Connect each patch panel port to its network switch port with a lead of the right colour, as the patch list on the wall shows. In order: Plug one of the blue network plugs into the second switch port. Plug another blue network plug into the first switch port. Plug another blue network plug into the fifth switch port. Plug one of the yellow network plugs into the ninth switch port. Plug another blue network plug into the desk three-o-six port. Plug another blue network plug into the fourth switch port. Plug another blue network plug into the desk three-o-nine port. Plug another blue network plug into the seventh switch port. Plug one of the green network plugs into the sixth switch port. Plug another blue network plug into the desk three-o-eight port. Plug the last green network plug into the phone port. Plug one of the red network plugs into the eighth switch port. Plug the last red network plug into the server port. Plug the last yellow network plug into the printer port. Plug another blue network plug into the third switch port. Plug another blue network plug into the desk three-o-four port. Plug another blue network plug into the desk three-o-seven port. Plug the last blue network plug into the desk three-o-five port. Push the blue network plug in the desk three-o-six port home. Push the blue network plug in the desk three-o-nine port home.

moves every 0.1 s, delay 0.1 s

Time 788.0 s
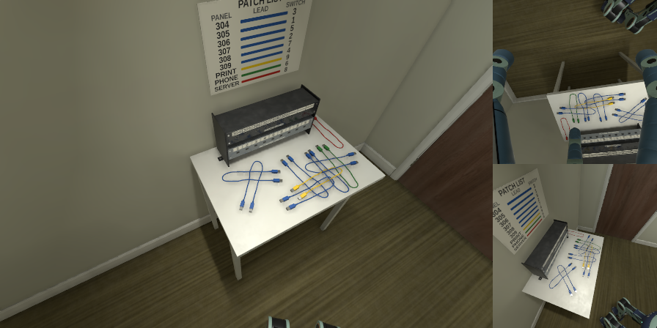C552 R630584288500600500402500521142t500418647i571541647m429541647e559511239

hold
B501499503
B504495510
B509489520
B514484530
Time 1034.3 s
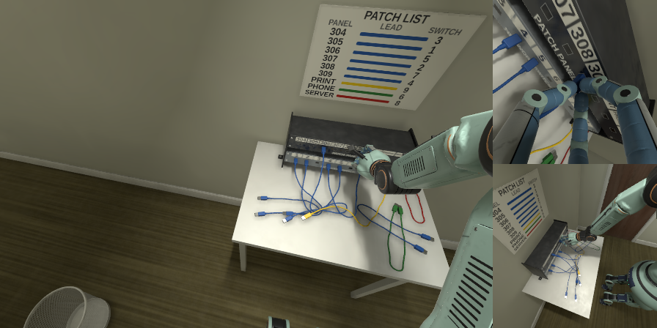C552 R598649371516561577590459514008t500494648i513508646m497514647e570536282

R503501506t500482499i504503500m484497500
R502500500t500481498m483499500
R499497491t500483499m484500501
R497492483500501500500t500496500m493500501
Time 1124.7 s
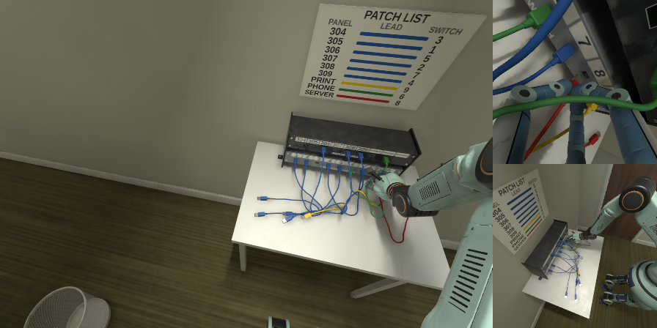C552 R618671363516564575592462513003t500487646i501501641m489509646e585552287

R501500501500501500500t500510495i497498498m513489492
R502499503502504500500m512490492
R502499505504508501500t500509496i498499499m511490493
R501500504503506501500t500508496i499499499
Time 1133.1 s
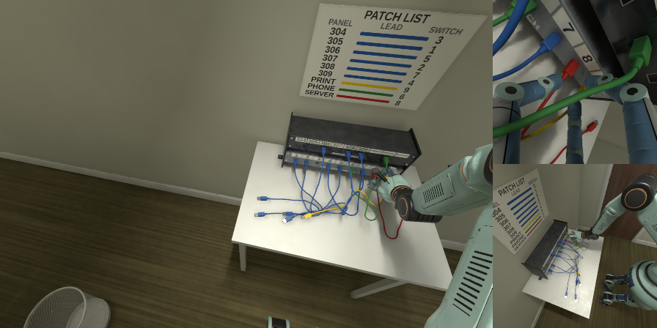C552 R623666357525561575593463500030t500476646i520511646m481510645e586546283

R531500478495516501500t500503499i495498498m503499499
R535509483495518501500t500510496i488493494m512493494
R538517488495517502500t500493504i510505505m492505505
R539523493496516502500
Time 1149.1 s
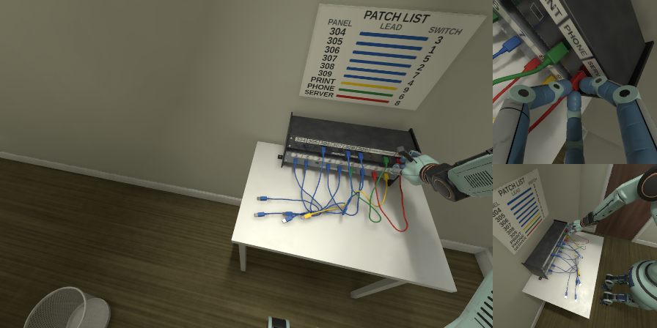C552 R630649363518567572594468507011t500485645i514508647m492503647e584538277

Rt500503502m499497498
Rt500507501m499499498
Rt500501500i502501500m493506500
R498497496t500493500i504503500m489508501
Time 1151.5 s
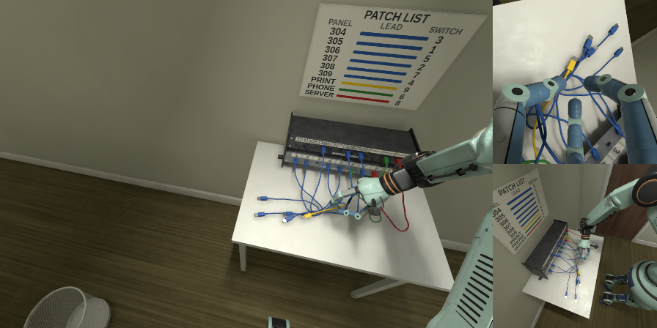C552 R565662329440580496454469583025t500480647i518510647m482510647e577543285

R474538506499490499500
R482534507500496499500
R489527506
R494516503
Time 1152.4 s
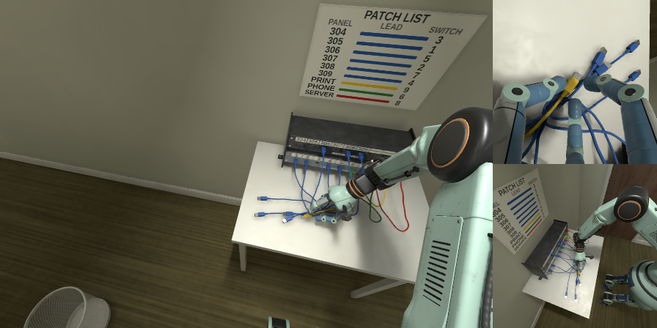C552 R556678332442581490445470578025t500480647i518510647m482510647e574554294

R497503500510495501500
R496504501513494501500
R496505501512494502500
R496506501510495502500
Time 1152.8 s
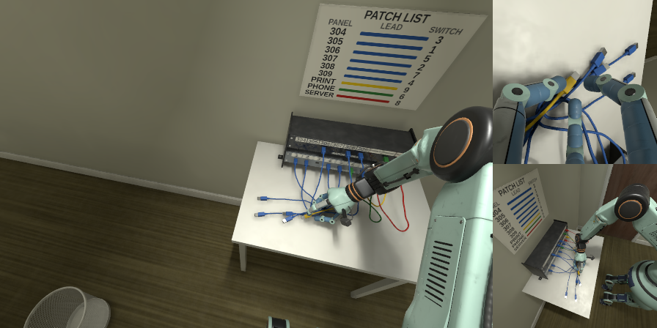C552 R554680332441581498441458568025t500480647i518510647m482510647e575554294

R497509501507497501500
R497510502
R497510502
R497509502
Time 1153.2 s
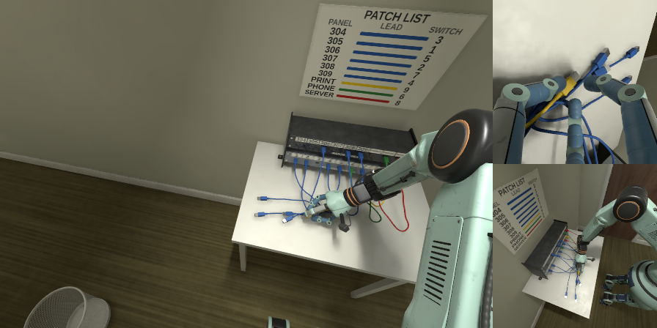C552 R553684333440580502439451562025t500480647i518510647m482511647e575556296

hold
R500502501
R500501500
R500500500500499500500
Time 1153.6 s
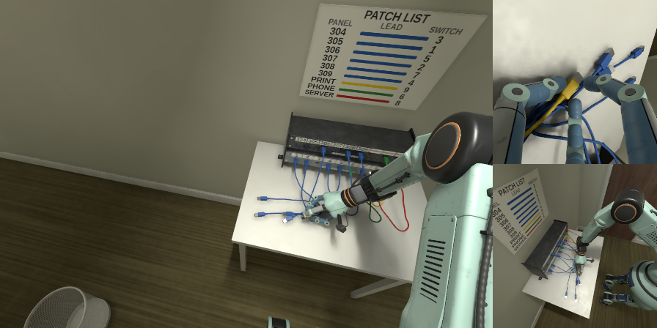C552 R553686334440580503439451562025t500480647i518510647m482511647e575558296

Rm500499500
R499500500500500500500
hold
hold
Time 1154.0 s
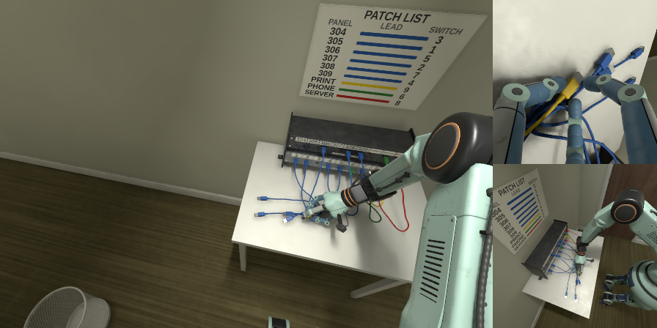C552 R552685334440580502438451562025t500480647i518510647m482510647e575557296

R500502499t500506500i495497500m504497500
Rm504498500
R499502499t500506500m504498500
Rt500504500i496497500m505497500
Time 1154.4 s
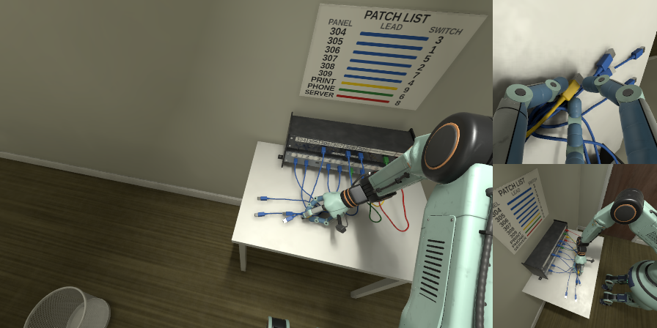C552 R552686333440580503438451562018t500485647i514508647m484509647e575558296

Rt500503499i497498499m503498499
R500500500t500506497i493496496m508495496
Rt500510495i489494494m512492493
Rt500509496i491495495m511492494
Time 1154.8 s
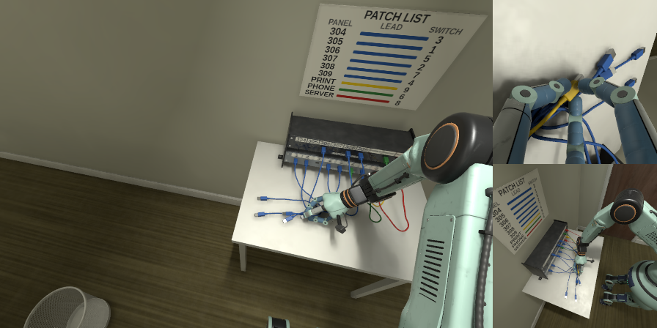C552 R552686333440580503438451562011t500487647i509505645m487509647e575558296

Rt500509496i493496497m511491494
hold
Ri497498498
Ri498499499m510492495
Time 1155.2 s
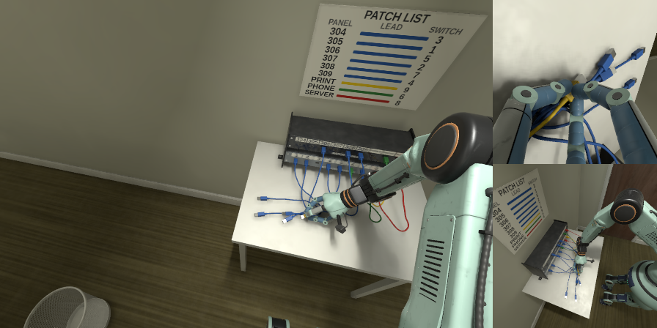C552 R552686333440580502438451562005t500488646i503502643m488510647e575558296

Rt500507497i499500499m509492495
Rt500506497i501500500m508493495
Rm507493496
Rt500505498i501500501
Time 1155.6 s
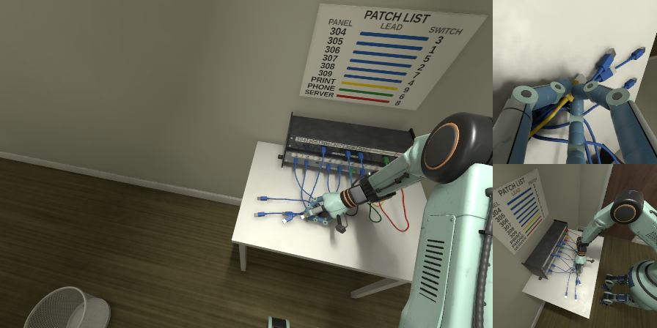C552 R552686333440580502438451562006t500488646i504502642m488510647e575558296

hold
R500499500
R502493500
R504485499499503501500i501501501m506494497
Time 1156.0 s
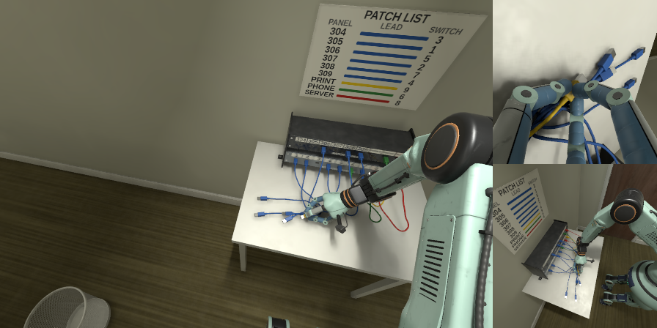C552 R552686333440580502438451562007t500488647i504502643m488510647e575557296

R508480499495511504500t500505498i502501501m505494497
R511478499491520506500t500504498m504495497
R514477498489526508500i502501502m504495498
R515476499490528509500t500503499i502502501m503495498
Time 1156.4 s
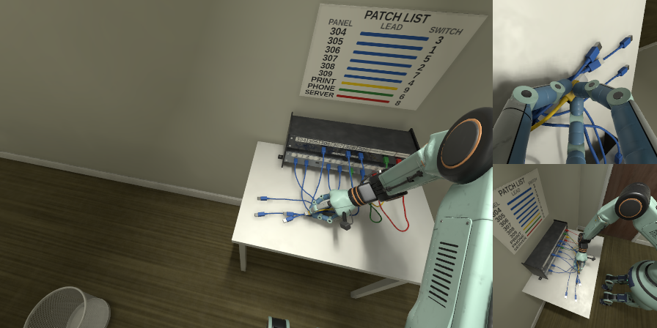C552 R556677333436576509456455577008t500488647i506503644m487510647e578551291

R516476500491529508500i502501501
R517477501493530507500
R520477503495531505500m503496498
R522477504497531504500t500503499i501501501
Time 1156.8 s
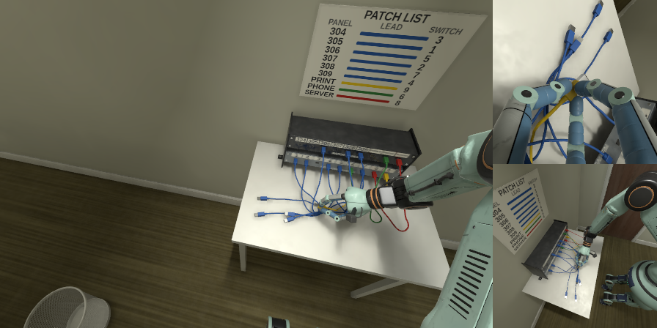C552 R563666334436571529500463593010t500487647i508504645m487510647e581542282

R522478505499531502500t500502499m503497499
R523479506500532501500i501501501
R523479507500532500500i501500500m502497499
R523479507500532500500t500501499i501500500m502497499
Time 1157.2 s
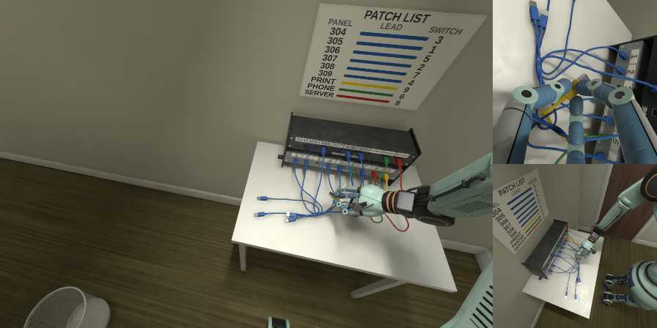C552 R574657337454570554544465583009t500488647i509505646m488508647e578533273

R522479507500532500500t500499500i502501501
R520480507500530500500
R512488504500518500500
R504496502
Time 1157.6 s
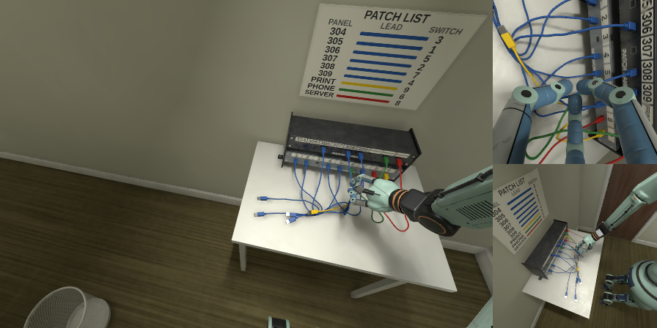C552 R584648340481570568575465556009t500488646i510506647m489507646e572526267

hold
hold
hold
R497502498501495499500t500492500i507504500m493504500
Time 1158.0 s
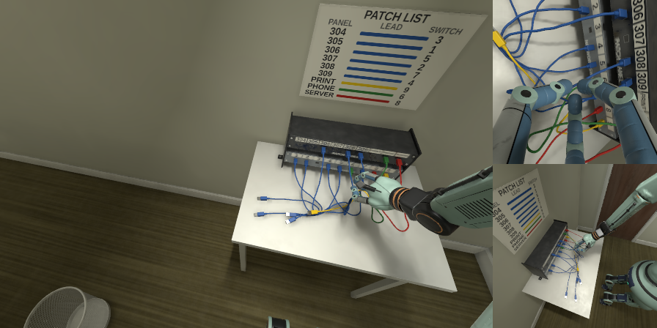C552 R584648341483571569576465555009t500488646i510506647m489507646e571525267

R494505496502488497500
R491508495503480495500t500493500
R488510493504475494500
R487511492504473494500
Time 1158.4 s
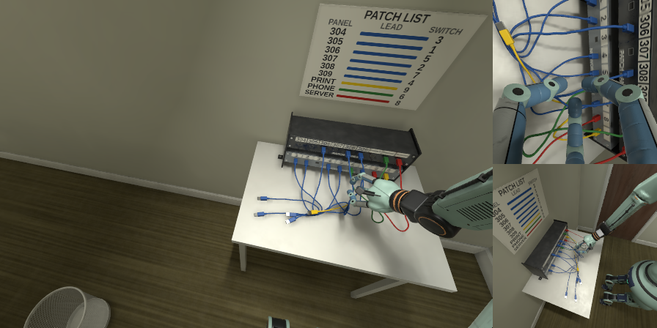C552 R580650339472569566560459568024t500480646i517509647m483510646e575528269

R486511493504472494500
R486512493504471494500
R486512493504472493500
R486515494505472494500
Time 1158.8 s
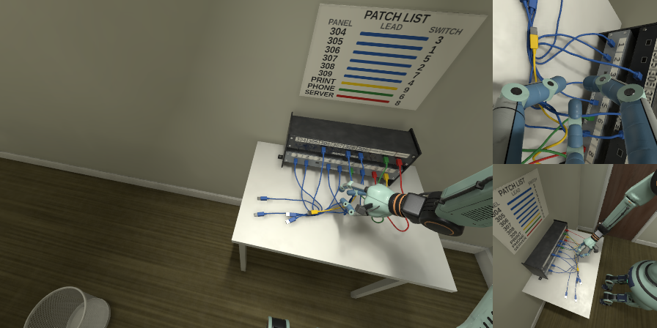C552 R574655335453569555524450583025t500480646i517510647m482511646e579533274

R484518495506471495500
R483523496506471495500
R483527498506472495500
R482530499506472496500
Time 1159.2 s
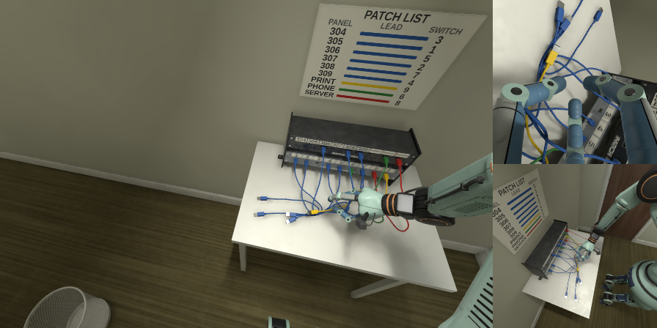C552 R566664333438569537483442580025t500480646i517510647m482511646e582543282

R482530500506474497500
R486524500505480498500
R490517500504486498500
R496508500502493499500
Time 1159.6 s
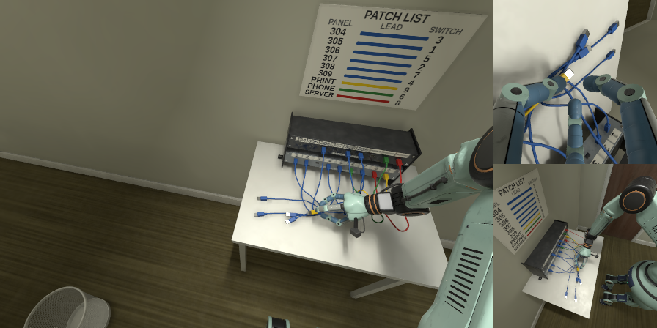C552 R560675332431570520456438564025t500480646i517510647m482511646e582553290

hold
R500500500
hold
R500501500501500500500
R501505502503499500500
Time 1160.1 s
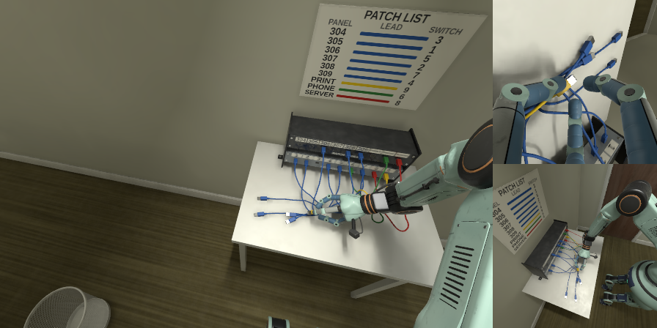C552 R559677332431570518453437562025t500480646i517510647m482511646e583554290

R502510505506498500500
R500512506506498501500
R499512506504498501500
R497511504
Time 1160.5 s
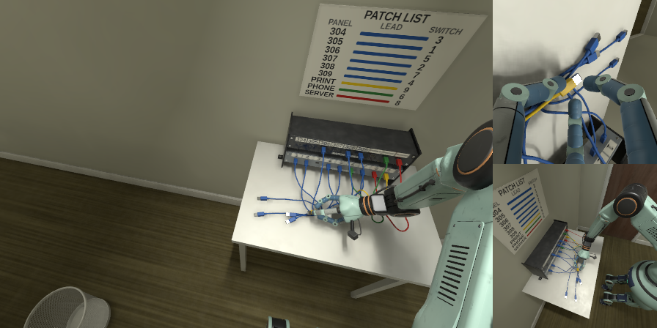C552 R559681334430568521452432556025t500480646i517510647m482511646e584559293

R496508503501500500500
R497505502
hold
hold
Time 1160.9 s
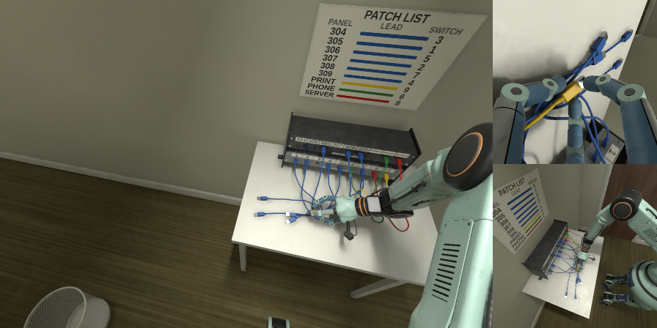C552 R558684335429567522452432554025t500480646i517510647m482511646e584561294

hold
Rt500505500i495497500m504498500
R501500500
Ri495497500
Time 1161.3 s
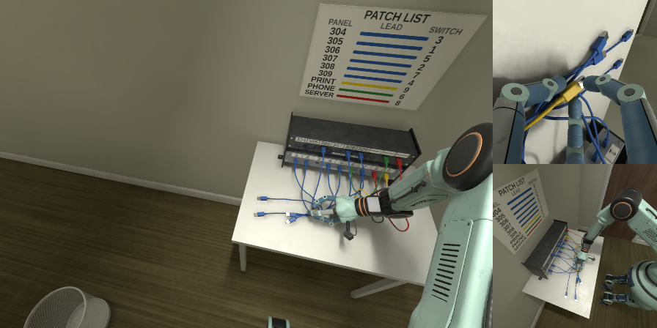C552 R558684335429567522452432554022t500482646i516509647m483510646e584561294

Rt500504500i496498499m504497500
Rm504497500
Rt500501499i497499499m502498499
Rt500506497i492495496m508495496
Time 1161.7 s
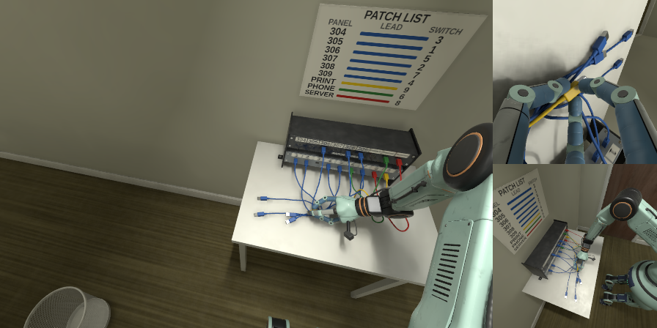C552 R558684335429567522452432554014t500485647i511506646m486509647e584561294

Rt500511495i487493493m512492493
Rt500512495i487492492m514491492
Rt500509496i489494494m511493494
hold
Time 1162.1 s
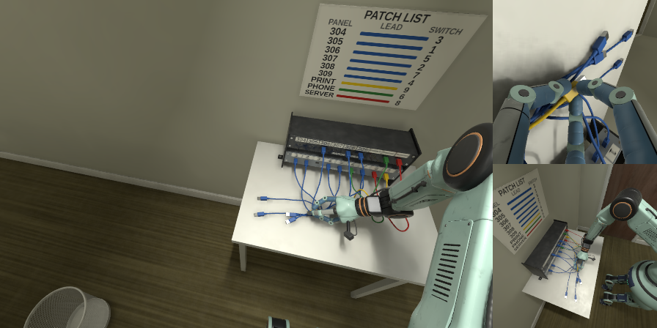C552 R558684335429567522452432554010t500487646i509505646m488509646e584561294

Rt500510495i487492492m513491492
hold
hold
hold
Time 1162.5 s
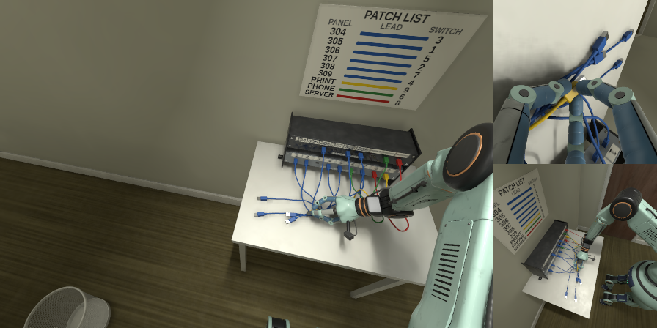C552 R558684335429567522452432555010t500487646i509505646m488509646e584561294

hold
R498497494
R496494488
R494494485
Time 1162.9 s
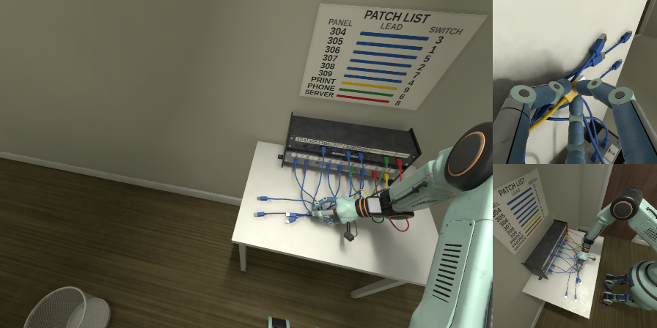C552 R557683333429567522452432554009t500487646i509505646m488509646e584559293

R492496484
R490499484
R489501483
R489502483
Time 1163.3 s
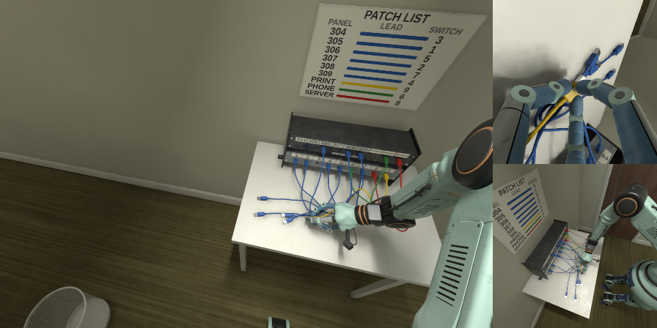C552 R553682326429567522452432555009t500487646i509505646m488509646e583556292

R489503484
R490503486
R491502488
R495501492
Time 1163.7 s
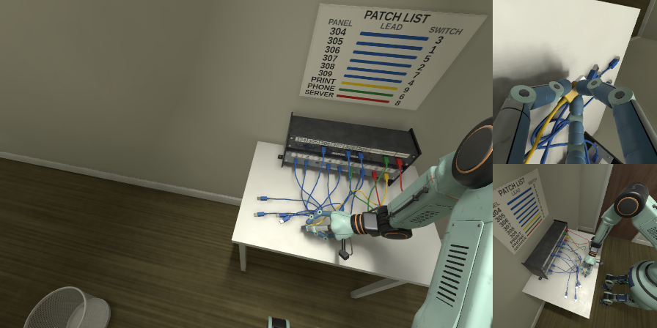C552 R549683319429567522452432554009t500487646i509505646m488509646e582555291

hold
hold
Ri486493491m512490493
hold
hold
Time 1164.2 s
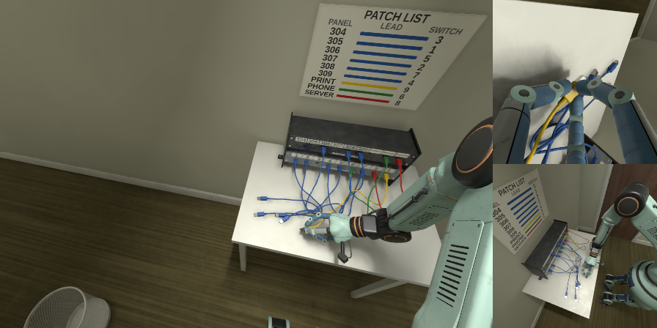C552 R549683319429567522451432554009t500487646i509505646m488509646e582555291

hold
hold
hold
hold
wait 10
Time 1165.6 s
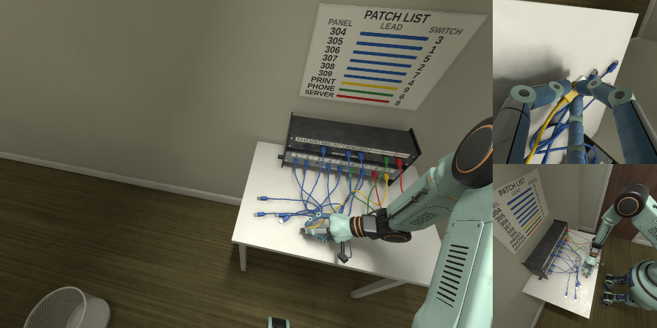C552 R549683319429567522451432554009t500487646i509505646m488509646e582555291

hold
hold
hold
Rm511489493
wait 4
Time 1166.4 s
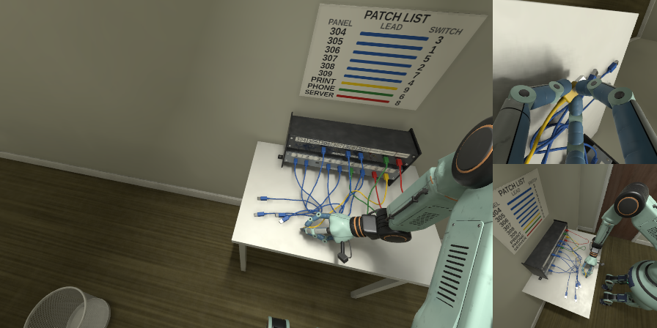C552 R549683319429567522451432554009t500487646i508505646m488508646e582555291

hold
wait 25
Rm512490492
hold
hold
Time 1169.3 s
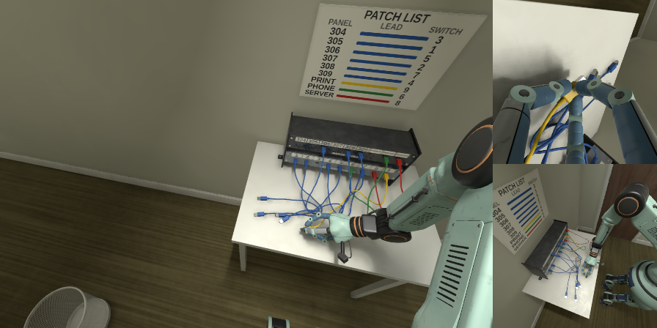C552 R549683319429567522451432554009t500487646i508505646m488508646e582555291

hold
hold
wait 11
R499501500497499498500
R498502501493498496500
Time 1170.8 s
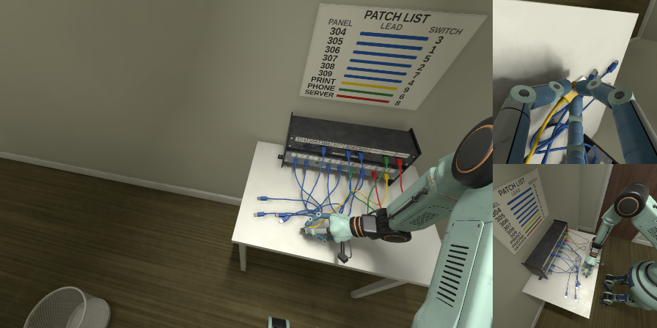C552 R549683319430568521451432555009t500487646i508505646m488508646e582555292

R497503501489496494500
R497504501485495492500
R497505502484495491500
R497505502484494491500t499511494i485493490m513490492
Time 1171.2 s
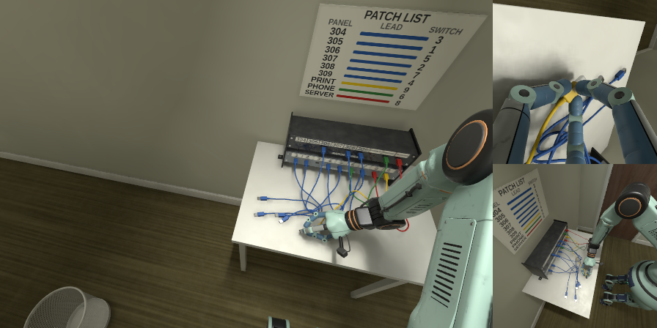C552 R548685319436577504442448562009t500487646i508505646m488508646e575553294

R496505501484494491500t499511495i486493491m512491493
R496505501484495491500m513490492
R497504501487496493500t499510495m512490493
R498503501491497495500t499510495
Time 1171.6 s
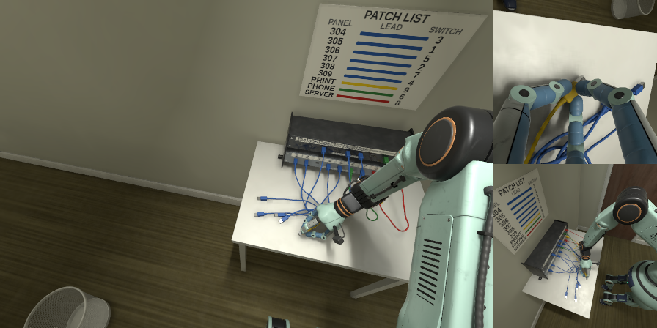C552 R547687318447582481431471567009t500487646i508505646m488508646e569556297

R499501500496499497500t499510495
Rt499510495
Rt499510495
Rt499510495
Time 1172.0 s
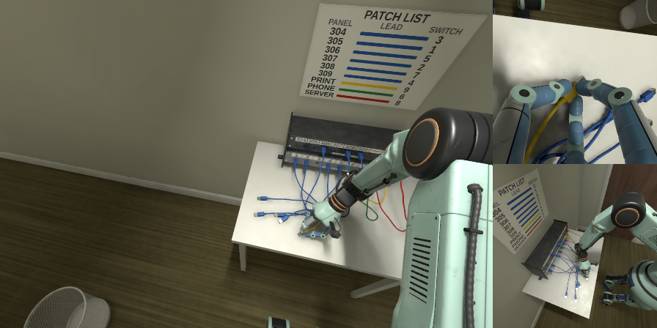C552 R546688318450583476429477567009t500487646i508505646m488508646e567556298

Rt499510495
Rt499510495
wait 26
Rt499507496i491495494m509493495
Rt500502499i497498498m503498499
Rt500499500i501501500m499501500
Rt500497500i503502500m497502500
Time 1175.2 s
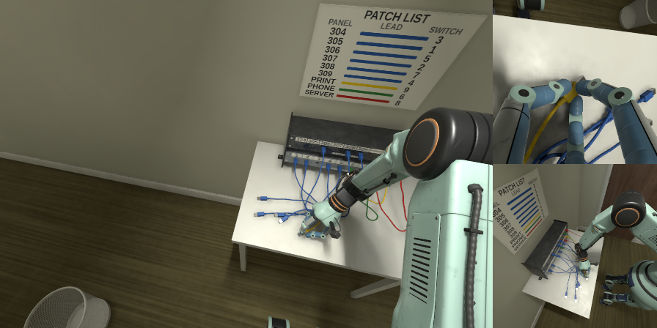C552 R546688318450583476429477567010t500486646i508505646m488509646e568556298

Rt500495500i506504500m495502500
Rt500493500i509505501m494501500
Rt500495501m494501501
Rt500496501m494501501
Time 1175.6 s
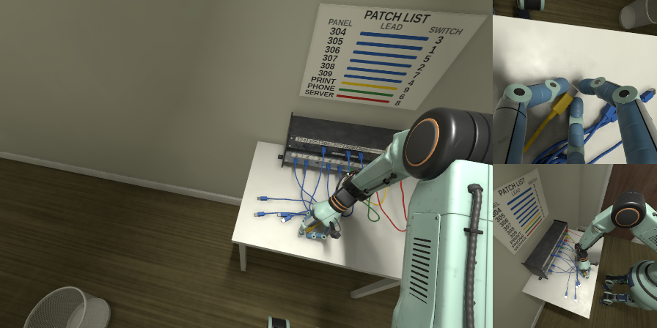C552 R546687318450583476429477567021t500481646i514509646m484511646e568556298

R500501501499499501500t500497501m494501501
R502500501499498507500t500497501
R503499501498497513500m494501501
R504499501497496516500m497500501
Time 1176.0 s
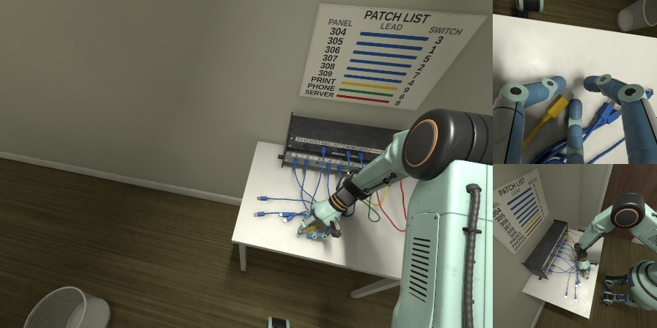C552 R547687319445579474430473566027t500478647i518510647m480511646e571560299

R504499501497496514500t500504499i495497498m504498499
R502499501499497509500t500508497i490494495m511494496
Rt500512495i486492493m516492493
Rt500498501i504502502m500500501
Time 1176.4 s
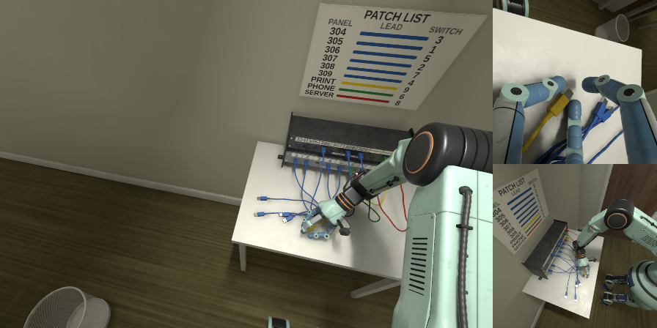C552 R548686319434568469432463563016t500483645i512507644m485508644e574566301

Rm495503503
hold
R501500501t500496501i506503502m495503502
R506498503i503502500
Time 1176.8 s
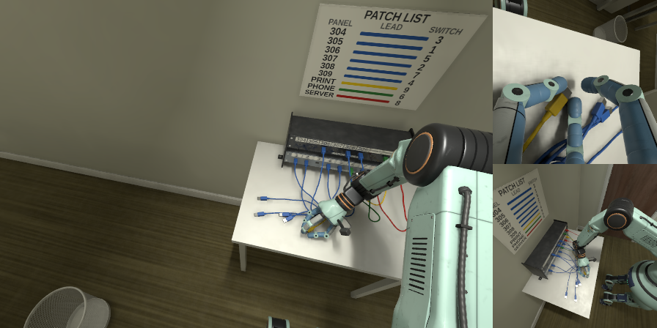C552 R548686319434568469432463563024t500480647i517510647m483510646e574566301

R511495506
R513495508
R512497507
R507499504
